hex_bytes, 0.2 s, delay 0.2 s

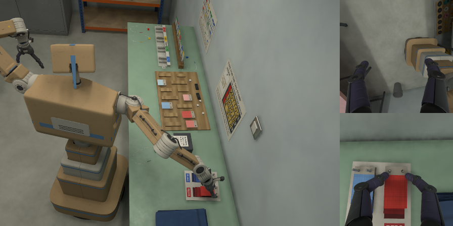R 474 1475 616, 50 87 0, 2 -1 -100, 37, tips 0 -26 146, 0 28 147. L -659 1293 1270, 0 100 0, 99 0 -16, 126, tips 0 75 146, 0 -74 147. Base. Camera 1528, 12 79 60, 99 -15 0

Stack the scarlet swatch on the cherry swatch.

7DD801834800800800D2B800800800800800800800800800800800800000800800800800800800800800800
